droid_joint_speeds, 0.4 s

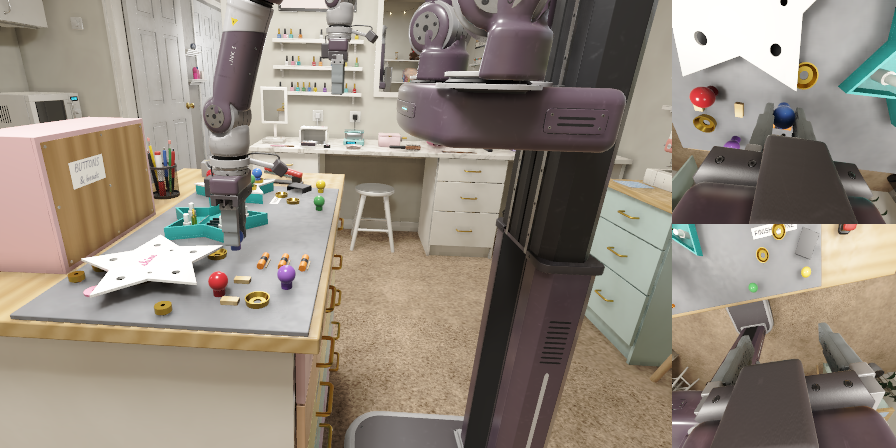R joints 42 7 16 120 0 37 -42, 286 -392 326, 0 0 -100, 0 -100 0, 94. L joints -19 53 30 78 0 19 18, 452 57 66, 1 0 -100, 0 -100 0, 29. Torso joints 870. Base. Camera 226 734 348, 5 -94 -35, -100 -6 2

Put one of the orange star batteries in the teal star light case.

[-0.01, 0.00, 0.00, 0.00, 0.00, 0.00, 0.01, 0.00, -0.27, 0.22, -0.05, -0.20, 0.00, 0.03, 0.26, 0.84, 0.000, 0.000, 0.000, 0.000]
